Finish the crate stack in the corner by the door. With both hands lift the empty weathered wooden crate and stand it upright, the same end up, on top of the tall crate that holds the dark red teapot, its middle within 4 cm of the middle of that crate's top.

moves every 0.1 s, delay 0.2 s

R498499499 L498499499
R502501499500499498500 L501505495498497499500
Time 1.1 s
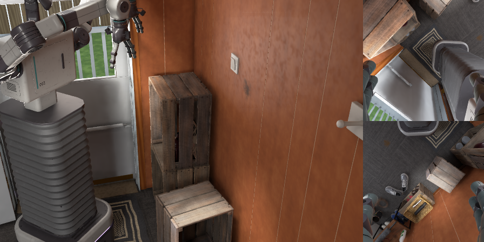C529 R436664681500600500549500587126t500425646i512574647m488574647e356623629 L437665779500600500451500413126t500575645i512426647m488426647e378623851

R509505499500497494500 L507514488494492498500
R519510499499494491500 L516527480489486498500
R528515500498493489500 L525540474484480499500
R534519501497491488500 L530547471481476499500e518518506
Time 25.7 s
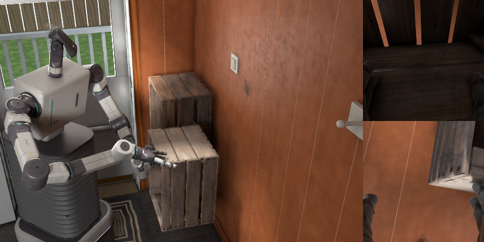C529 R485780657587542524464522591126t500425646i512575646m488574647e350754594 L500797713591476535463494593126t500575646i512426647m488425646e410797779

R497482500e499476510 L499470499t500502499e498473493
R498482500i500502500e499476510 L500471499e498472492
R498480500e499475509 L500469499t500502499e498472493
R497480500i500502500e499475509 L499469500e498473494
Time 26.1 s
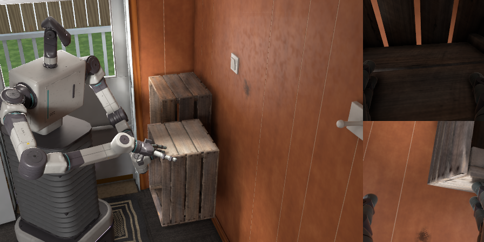C529 R485771657587542525464522591126t500425646i512574646m488574647e349743597 L500788713591476534463494593126t500575645i512426647m488425647e408786778

R497480500e500476509 L499469500m500505501e499473494
R497481500e500476509 L499469500e499473493
R498481500i500501499e500475508 L499469499e499473493
R498480499e500475508 L500468499t500501500e499473493
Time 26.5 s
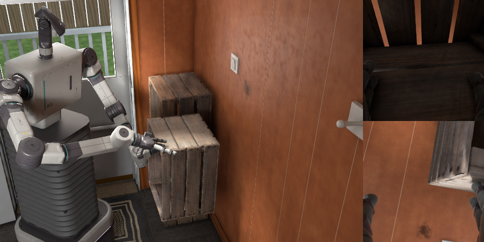C529 R485763657587542525464522591126t500425646i512575647m488574647e347732600 L500780713591476534463494593126t500576645i512426647m488426647e406775776

R497481500e500477508 L499469499e500474494
R497481500499500500500e501477508 L499469500e500474495
R498480500e501477508 L500469500e500474495
R497482500e501479508 L499471500500500499500m500504502e499475494
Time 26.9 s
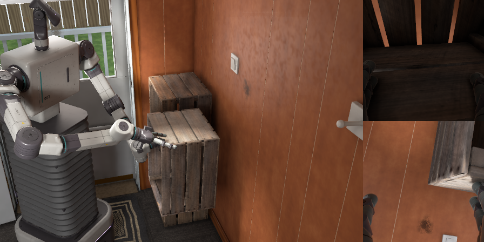C529 R485754657587542525464522591126t500425646i512575646m488574647e346722603 L500771713591476535463493593126t500576645i512426647m488426646e404765775

R497482499499500500500i500500501e501478508 L499470499e499474494
R497481499e501476508 L499469499t500501500e500473494
R497480499e502476507 L499469500t500501500e500473494
R497480500i500499500e502477507 L499469500t500501500e500474494
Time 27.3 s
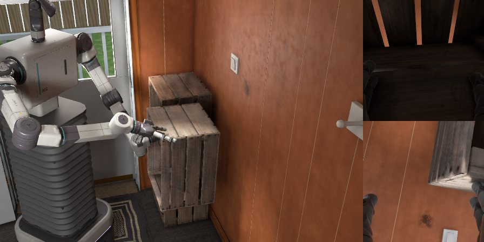C529 R485746657587543525464522591126t500425646i512575647m488574647e345712605 L500763713591476534463493593126t500575645i512426647m488426646e402755774

R498481500499500500500e502478507 L500470499e501474494
R497484500e502480507 L500472499t500501499m500505502e501475493
R497487500e502481508 L500475499e500475493
R497490499e502486507 L499479500e500479494
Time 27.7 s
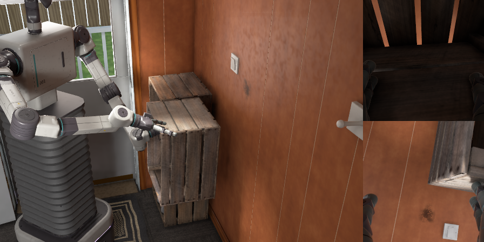C529 R485738657587543525464521591126t500425646i512574647m488574647e345702607 L500755713591476535463493593126t500575646i512426647m488426646e401745772

R497495499499500500500e502493506 L499483500e502487495
L499488499
hold
hold
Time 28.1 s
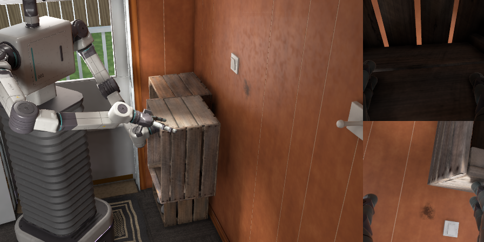C529 R485735657587543525464521591126t500425646i512574647m488574647e344696609 L500752714591476535463493593126t500575645i512426647m488425646e400737771

hold
L499486500
hold
Ri500500499 Lm500506503
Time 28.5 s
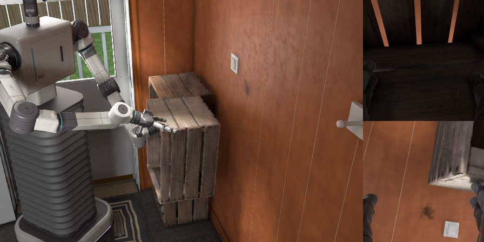C529 R485735657587543525464521591126t500425646i512574647m488574647e345696609 L500752713591476535463493593126t500575645i512426647m488426646e400737771

hold
hold
R498495499 L499484500m500506502
R498489500 L500477500
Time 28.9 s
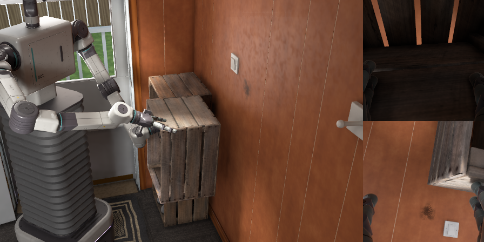C529 R485735657587543525464521591126t500425646i512574646m488574647e345696609 L500752713591476535463493593126t500575645i512426647m488426647e400737771

R498480501i500500501 L501468501
R498472502 L501460502m500506502
R499463503 L501451503
R500454503 L502443503
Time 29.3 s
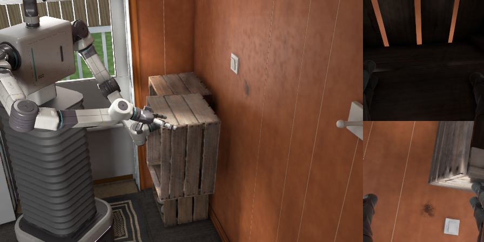C529 R485730658587543525464521591126t500425646i512574646m488574647e345694608 L500747714591476535463492592126t500575645i512426647m488426647e400738773

R500448504 L502437503
R500444505 L502433504t500500501
R500440505500499499500 L501429504
R500438506 L501427505
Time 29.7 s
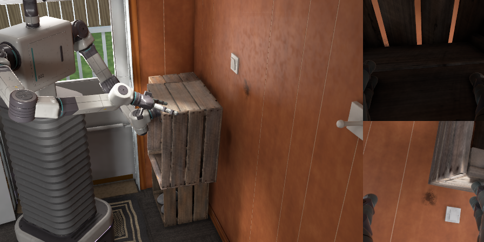C529 R487711659587543524464521591126t500425646i512574647m488574647e347682605 L501728716591477535463492592126t500576645i512426647m488426647e402737778

R500441506499498500500 L500429505m500506502
R500441507 L500429505t500500499
R499440507500498499500 L499428506
R498441507e504460508 L499429506e519486493
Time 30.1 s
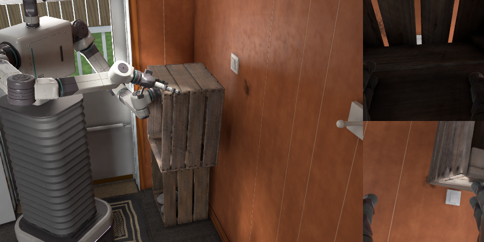C529 R488687662586543526462521590126t500425646i512574647m488574647e350664604 L503704718591477535463492592126t500575646i512426647m488426647e406735780

R498440507500498499500 L498429506m500507502
R498439508500498498500i500501500 L497428507
R497441510500497498500 L495430509
R496441511500497498500 L494429510
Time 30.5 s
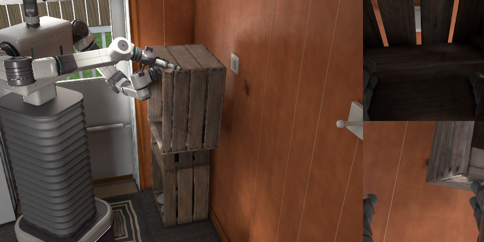C529 R489663665586542529460521589126t500425646i512573647m488574647e350647606 L504679721591477535463492592126t500575645i512426647m488425646e411731779

R493444516501495498500e504477513 L491433515
R490449524502493497500i500501499e504482512 L487437523
R489460535502493496500i500502499e508488513 L485448534m500507503
R490470547502493496500e513493516 L486459546
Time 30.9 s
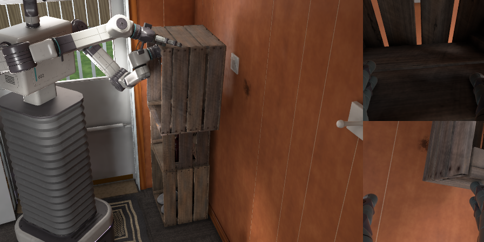C529 R489640670585539535455520587126t500425646i512573647m488574647e350635611 L502656727591477534463492593126t500575645i512426647m488426646e417726775

R492483555502494497500i500502499e518495520 L489471554m500508503
R495489559501495497500e519495523 L492478558m500508503
R496492559501496498500 L494481558
R496495557501496498500 L494484556499499498500m500508503
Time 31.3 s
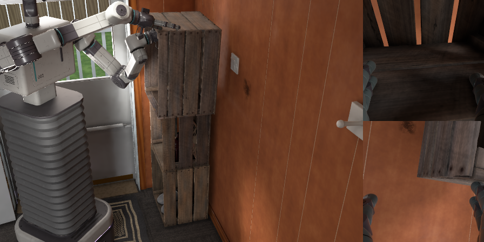C529 R486629690583534544448518584126t500425646i512574647m488574647e354630616 L499645746591476534463492593126t500575645i512426647m488425646e418726783

R495497557501497498500 L494486556e492499539
R495498557500497498500 L494487556
R495499558500497498500 L495488557m500508503
R496500558500497498500e521501537 L495490557t500499501
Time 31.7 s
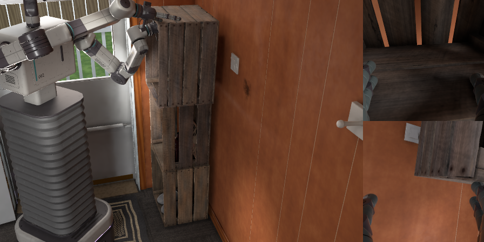C529 R486627715581532548445517582126t500425646i512574646m488574647e361628626 L498643770591477534463493593126t500575645i512426647m488426646e414727800

R496502558e520502540 L495492557
R496502557500498498500e519503542 L495492557
R496505555501498498500e517506542 L496494554
R496507551 L496496550
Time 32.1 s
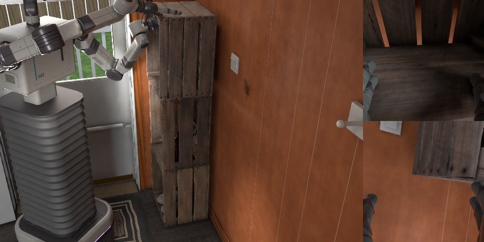C529 R486627739580531551442518580126t500425646i512574646m488574647e369628641 L498643794591477534463493593126t500576645i512426647m488426647e404728816

R496509545500499499500 L496499544
R496511541 L495500541
R495512534 L495502534
R495515527 L495504527t500498501
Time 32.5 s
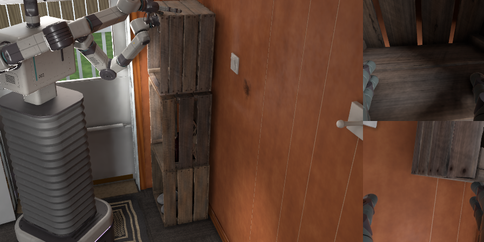C529 R486631761579530553441517579126t500425646i512574647m488574647e375630656 L498647815591477534463493593126t500576645i512426647m488427647e392731825

R495516520i500502500 L496506519m500506503
R496516514 L497506513m500506502
R496515508 L497504507
R495513504 L497502503t500498500
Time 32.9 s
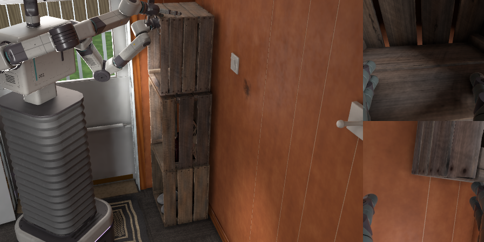C529 R486637772580530553441517579126t500425646i512574647m488574647e378634665 L497653827591477535463493593126t500576646i512426647m488427647e382734826

R496512501 L497501501
R498510501 L500502500t500497500
R499508502i500500499 L501502500
R499508502 Lt500497501m500506502
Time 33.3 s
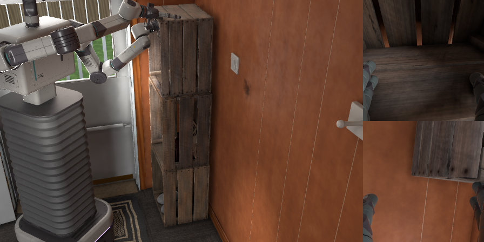C529 R485641773579529554441516579126t500425646i512575647m488574647e379638666 L496656828590475535463493593126t500576645i512426647m488426647e378736824

Lm500505502
Lt500499501
Lm500503501
R500506501 L500506500t500501500
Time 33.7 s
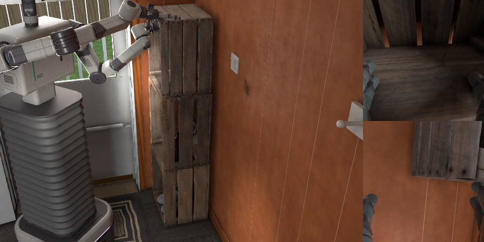C529 R485642773579529554441514579126t500425646i512574646m488574647e379639667 L496656828590475535462493592126t500573646i512426647m488429648e378737823

R499505501 L500514499t500502500m500501500
R499501501i500501500 L498522495501498501500m500497499
R498496500 L496527490502495502500m500496499
R495490498 L491525482503492503500m500495499
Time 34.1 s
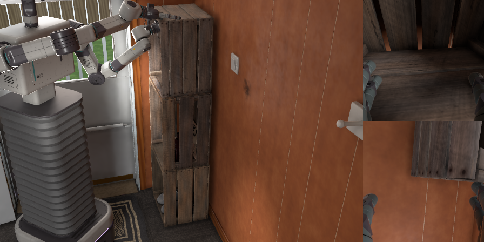C529 R485642773579529554441514579126t500425646i512574646m488574647e379639667 L496660828590475535462494592126t500575646i512426647m488431648e376738821

R492483494 L483519473504489504500m500497499
R489480490 L472516471504489503500
R486482486i500499500 L462519475504492502500
R485486486e495489486 L458525481503495500500e450504488
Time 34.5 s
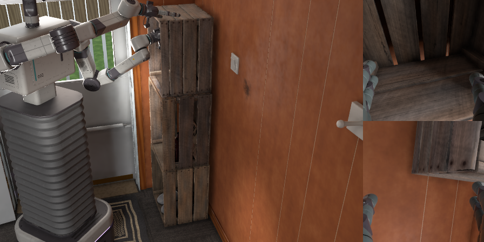C529 R484638772579529553441517579126t500425646i512575646m488574647e378636666 L492671820586477545451487586126t500575646i512426647m488426647e371743811

R485488487 L457527486503497499500
R485491487 L458529488503498499500
R485493486 L458530489502499499500
R485494484 L458529489502500499500
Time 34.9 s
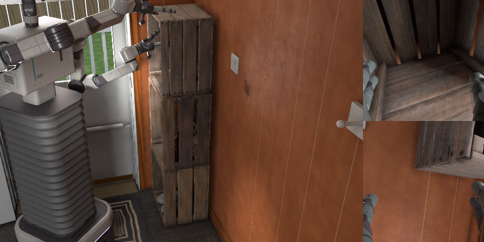C529 R479633767580529553441518579126t500425646i512574646m488574647e376632660 L475682812583476550445483582126t500575646i512426647m488426647e352745804

R485494484 L457529489502500498500e443475514
R484495484 L457529490502499498500e448470519
R484496485 L458529490502500498500e455468519
R484496485 L458529491502500498500e460466519
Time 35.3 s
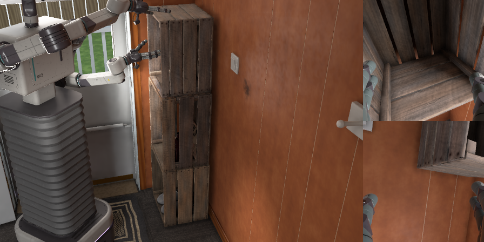C529 R473631760580529553441518579126t500425646i512574646m488574647e374631651 L457695808582473550444482581126t500575646i512426647m488426647e326737806

R484497485 L458530491503500499500
R485497485 L461528492502500499500
R487498487 L466524493502500498500
R490498490 L473518494
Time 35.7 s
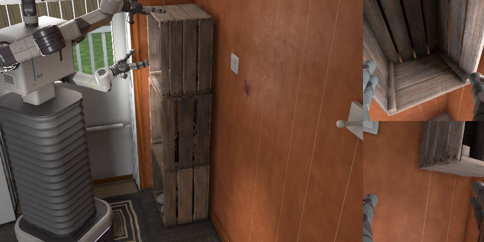C529 R467630754580529553441518579126t500425646i512574646m488574647e371630643 L440707804582470549444480580126t500575646i512426647m488426647e309723814

R492499493 L479514496501500499500
R495499495 L487508498
hold
hold
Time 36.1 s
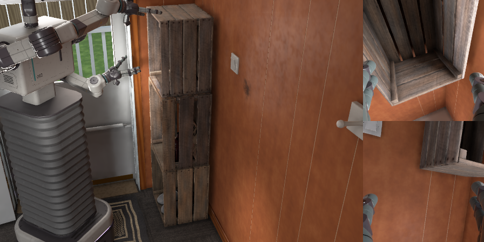C529 R463630750580529553441518579126t500425646i512574646m488574647e369630638 L430715802581468549444479580126t500575646i512426647m488426647e302715818

hold
hold
R497498499
L499499498
R497498499
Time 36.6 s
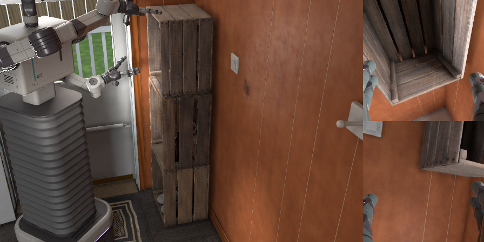C529 R463630750580529553441518579126t500425646i512574646m488574647e369630638 L429716802581468549444480580126t500575646i512426647m488426647e302714818

hold
hold
hold
hold
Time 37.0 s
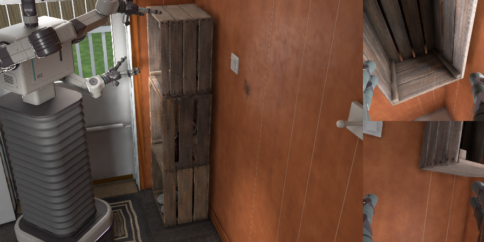C529 R463630750580529553441518579126t500425646i512574646m488574647e368630637 L429716802581468549444480580126t500575646i512426647m488426647e302714818

hold
hold
hold
hold
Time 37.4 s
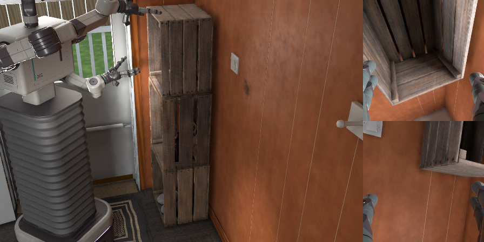C529 R463630750580529553441518579126t500425646i512574646m488574647e368630637 L429716802581468549444480580126t500575646i512426647m488426647e302714818

hold
hold
hold
hold
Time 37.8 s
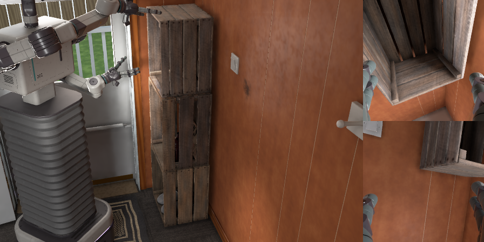C529 R463630750580529553441518579126t500425646i512574646m488574647e368630637 L429716802581468549444480580126t500575646i512426647m488426647e302714818

done
